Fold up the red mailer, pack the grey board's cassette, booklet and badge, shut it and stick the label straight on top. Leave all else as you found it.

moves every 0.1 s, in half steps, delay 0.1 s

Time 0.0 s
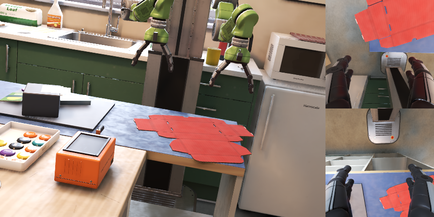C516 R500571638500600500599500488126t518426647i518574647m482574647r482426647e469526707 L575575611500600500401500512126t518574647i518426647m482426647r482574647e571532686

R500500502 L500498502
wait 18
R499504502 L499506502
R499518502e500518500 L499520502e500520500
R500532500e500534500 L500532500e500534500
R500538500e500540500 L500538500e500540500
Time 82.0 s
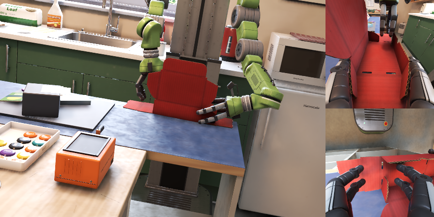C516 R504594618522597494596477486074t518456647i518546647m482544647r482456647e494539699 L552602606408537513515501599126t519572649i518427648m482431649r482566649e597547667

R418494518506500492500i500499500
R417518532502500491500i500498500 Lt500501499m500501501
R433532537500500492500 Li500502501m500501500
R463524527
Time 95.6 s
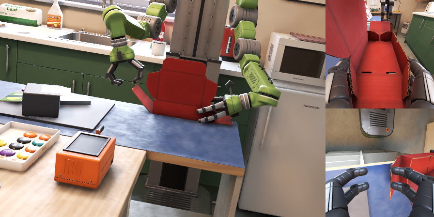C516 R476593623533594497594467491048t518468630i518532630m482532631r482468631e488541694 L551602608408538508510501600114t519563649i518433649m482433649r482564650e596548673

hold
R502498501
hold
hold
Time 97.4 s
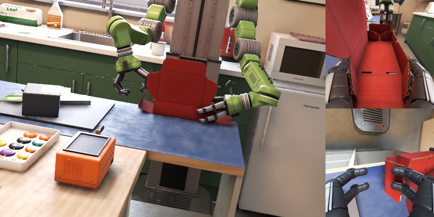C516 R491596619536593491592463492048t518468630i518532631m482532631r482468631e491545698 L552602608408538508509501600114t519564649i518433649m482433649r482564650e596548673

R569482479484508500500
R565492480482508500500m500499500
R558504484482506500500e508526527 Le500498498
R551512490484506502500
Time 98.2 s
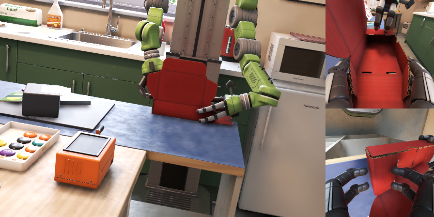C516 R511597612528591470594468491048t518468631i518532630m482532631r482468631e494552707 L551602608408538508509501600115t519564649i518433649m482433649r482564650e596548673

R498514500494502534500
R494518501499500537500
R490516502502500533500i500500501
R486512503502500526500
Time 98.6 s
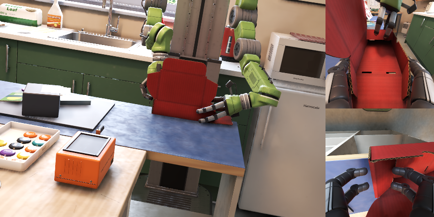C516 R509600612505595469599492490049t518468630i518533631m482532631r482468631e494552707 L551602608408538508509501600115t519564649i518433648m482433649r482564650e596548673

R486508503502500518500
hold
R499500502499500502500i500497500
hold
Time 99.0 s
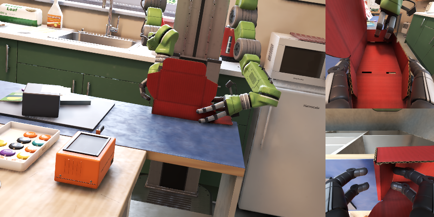C516 R508601612497595469600500490050t518468630i518534632m482532631r482468631e494552706 L551602608408538508509501600115t519564649i518433648m482433649r482564650e596548673

hold
R499508502501500504500t500504500i500499500m500495500r500505500
R499514502500498508500
R500512502500498510500m500495500r500505500
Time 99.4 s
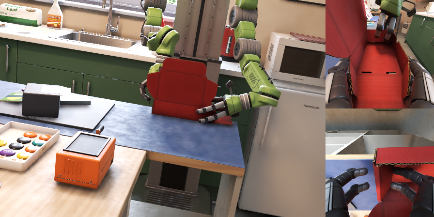C516 R508603612495595469600503491047t518471631i518534631m482529631r482471631e494552706 L551602608408538508509501600115t519564649i518433648m482433649r482564650e596548673

R502508501500500510500t500506500m500495500r500505500
R502506501m500495500r500505500
R502506501m500498500r500505500
R502506501m500501500r500505500
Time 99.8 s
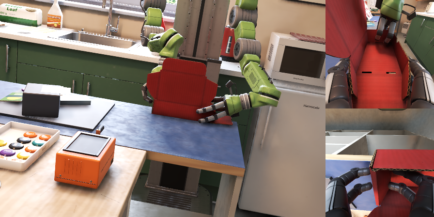C516 R508604612490595470599507491041t518476631i518533632m482525631r482477631e495552705 L551602608408538508509501600115t519564649i518433648m482433649r482564650e596548673

Rt500501500m500501500r500505500
R500502500t500501500r500505500
Rt500502500r500505500
R499502502500500498500t500502500r500505500
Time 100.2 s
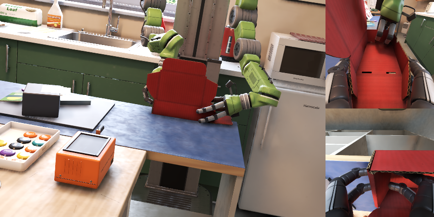C516 R509605612490595470599507491039t518478631i518533632m482526631r482482631e495552705 L551602608408538508509501600115t519564649i518433648m482433649r482564650e596548673

R499500502499500496500t500502500r500500499
R497500503501500494500t500502500r500499500
R496500501500500492500t500502500
R496500501498500492500t500502500
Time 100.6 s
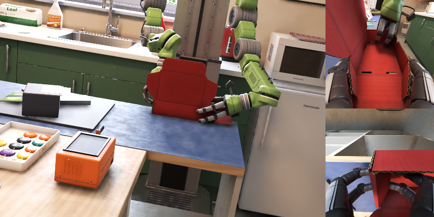C516 R508605612495595470600502491037t518480631i518533632m482527631r482482631e494552706 L551602608408538508509501600115t519564649i518433648m482433649r482564650e596548673

R496500501498500492500m500499500
R495500503500500490500t500501500
R495500503500500490500t500501500
R496500501m500499499 Lt499492501m501530504r501472503
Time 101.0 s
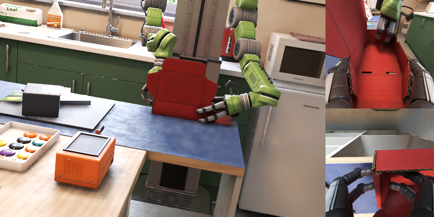C516 R508605612501595469599495491036t518482631i518533632m482528631r482482631e494553707 L551602608408538508509501600115t519564649i518433648m482433649r482564650e596548673

R496500501499500496500t500496500i500499500r500501500
R497498503499500496500t500499498i500493498m500493497r500506497
R499498502
Rt500502499
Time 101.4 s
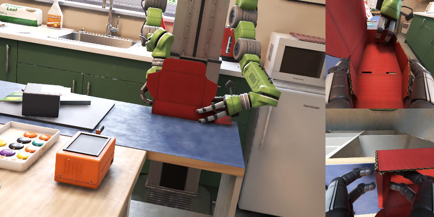C516 R508605612504595468599493491034t518480629i518530631m482525630r482485629e494553708 L551602608408538508509501600115t518564649i518433648m482433649r482564650e596548673

Rm500495499r500503499
Rt500502500i500496498m500495498r500503499
Rt500502499i500495498m500494498r500504499
Rt500503499i500494498m500493498r500505499
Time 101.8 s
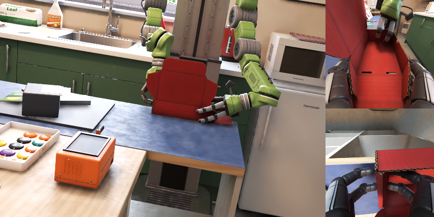C516 R508605612504595468599493491028t518482629i518526629m482523629r482488628e494553708 L551602608408538508509501600115t518564649i518433648m482433649r482564650e596548673

Rt500504499i500494498m500492498r500506498
Rt500504499i500494498m500492497r500507497
Rt500504499i500494498m500491497r500508497
Rt500504499i500494499m500491497r500509497
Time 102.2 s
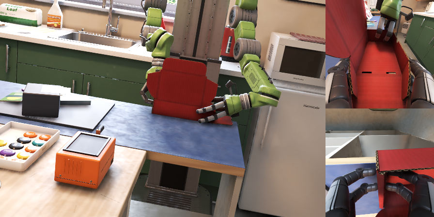C516 R507605612503595468599493491018t518487628i518520627m482518629r482490628e494553708 L551602608408538508509501600115t518564649i518433648m482433649r482564650e596548673

Rt500504499i500494498m500491496r500510496
Rt500504499m500491496r500510495
Ri500496499r500510495
Ri500497499m500492496r500511494
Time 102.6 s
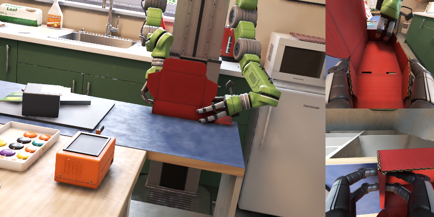C516 R507605612503595468599493491008t518491627i518515626m482514628r482492628e494553708 L552602608408538508509501600115t518564649i518433648m482433649r482564650e596548673

Rt500502499i500497499
Rt500503499i500497499m500492496r500512494
R502500501t500503498i500496498m500491495r500512493 Lt500493502i500512503r500473503
R502502501499500496500r500513492
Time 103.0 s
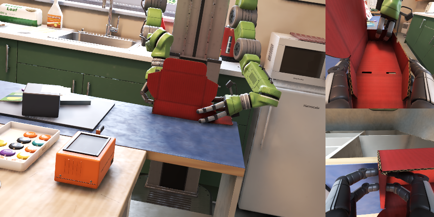C516 R507605612503595468599493491006t518491627i518514626m482513628r482492628e494553708 L552602608408538508509501600115t518564649i518433648m482433649r482564650e596548673

Rt500503498i500495498m500490494
R504500501501498496500t500504497i500495497m500489493r500514491 Lr500471503
R504500501501498494500i500494497m500488493
R502500501499500494500t500505497m500487492r500515490
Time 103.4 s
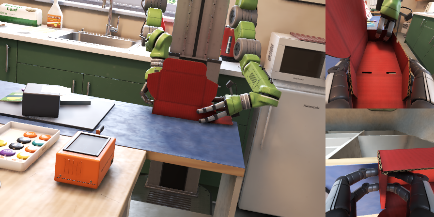C516 R507605612507595469599490491006t518491627i518513626m482513628r482492628e494553708 L552602608408538508510501600115t518564649i518433648m482433649r482564650e597548672

R502500501499500496500i500493496r500516490 Lr500472503
Rt500506497i500492496m500486492
Rt500506496i500491495m500485491r500517489
Rm500484490
Rt500507496i500490495r500518488
R504500501500500502500t500504498i500495497m500491495r500510494 L498500500501500496500t500496501i500506502m500515503r500486503
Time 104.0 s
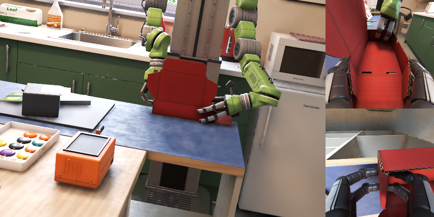C516 R507605612508595468599489491006t518492626i518513626m482513628r482492628e494553709 L552602608408538508510501600115t518564649i518433648m482433649r482564649e597548672

R504498501500500510500t500500501i500499500m500499500r500501500 L500500498501500487500t500501500i500500501m500500501r500500501
R504498501501500514500t500499500i500501500m500501500r500499500 L501498496501498485500i500499500m500499500r500501500
R502500501501500514500t500498500i500502500m500502500r500499500 Lt500501500i500499500
R500500500497500513500t500497500i500503500m500503500r500498500 Lt500501500
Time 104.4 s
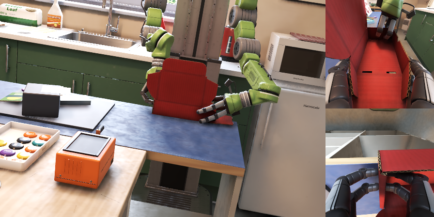C516 R507605612500595469600497491008t518491627i518514626m482514628r482491628e494553707 L552602607411545508509501600120t518567648i518431648m482432649r482567649e596547674

R500502500488500511500t500498500
R499500494479500507500r500499499 Lr500499501
R496492482469500501500 Lt500500501r500498501
R495484481465500498500m500498500 Li500501501
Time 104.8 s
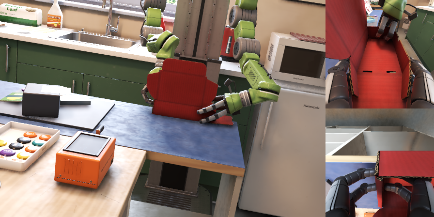C516 R507605611494591459600503491013t518488627i518517626m482516628r482488628e493553712 L552602607411545508509501600122t518568648i518430648m482432649r482567649e596547674

R498480492463500499500t500500499 Lm500501500
R500478502461498501500 Li500502501r500498501
R499480506460498504500i500499500 Lt500498501
R499482506462500503500m500498499r500501500 Li500504502
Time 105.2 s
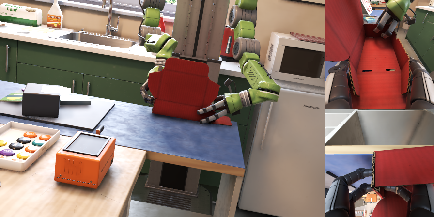C516 R507601608494576436600500491015t518487627i518517626m482515629r482488628e489553724 L552602607411545508509501600124t518569649i518429648m482432649r482567650e596547674

R501484506466500502500t500502499i500498499 Lt500497501m500502501
R501488506468500504500 Li500505501r500498500
R501492506472500503500 Li500505501
R501494506480500501500 Lt500496501i500505501m500503501r500498500
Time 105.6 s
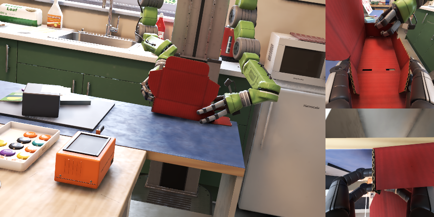C516 R507597608492558419600500491015t518487627i518517626m482514628r482488628e485552732 L552602607411545508509501600123t518570649i518430649m482431649r482566650e596547674

Rt500503498i500498499
Ri500497499 Lt501495501
hold
R499500502499498502500 Lm500504501
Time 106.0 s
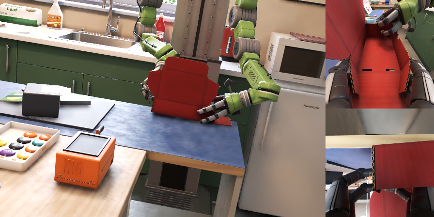C516 R507597609492553416600500490014t518487627i518517626m482514628r482489628e484552733 L552602607411545508509501600122t518569649i518431649m482431649r482565650e596547674

hold
Rt500503498 Lt501495501
R500500502 Lt501495502
R500500498t500498504i500504505m500498503r500502503 Lr500499501
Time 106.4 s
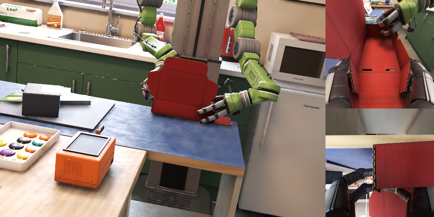C516 R507597609492553416600500491014t518487627i518517626m482514628r482489628e484552733 L552602607411545508509501600121t518569648i518431649m482432649r482566650e596547674

R494500491500496500500t500497504i500505505 Lt500495502m500504502
R493500489r500502502
Rm500496501r500505500
Rm500495500r500505500 Lm500504501
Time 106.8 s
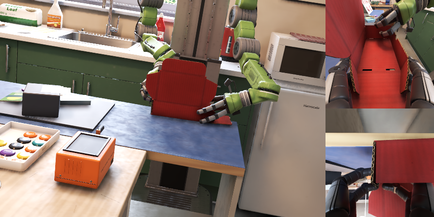C516 R506597607494553416600500493022t518485630i518522631m482512631r482491631e486552732 L552602607411545507509501600119t519566650i518431649m482432649r482566650e596547674

Rm500495500
Rm500495500r500499500 Lt500498501
Rt500504498i500494497m500495497r500505496 Lm500505501r500498500
Rt500511494i500482491m500485490r500516489 Lt499499500
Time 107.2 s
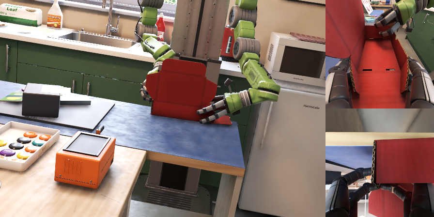C516 R506597607494553416600500493022t518484631i518523631m482507631r482493631e486552732 L552602607411545508509500600119t519566650i518431649m482432649r482566650e596547674

Rt500518489i500473483m500478481r500525480
Ri500475484m500477481r500525480 Lt499499500r500499500
Rt500511495i500488495m500480486r500522485 Lt500499500
R500502502t500512493i500486494m500479485r500522484
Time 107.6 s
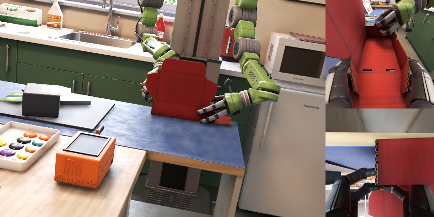C516 R506597607494553416600500493005t518491627i518512626m482506629r482496629e486552732 L552602607411545508509501600119t518567649i518432649m482432649r482566650e596547674

R500506502t500513491i500483491m500476482r500525481 Lt500499500i500502501
R500512502t500515489i500480488m500474479r500526478
R500518502500500500500
R500524502t500517489i500479488m500472478r500528478 Lt501500500
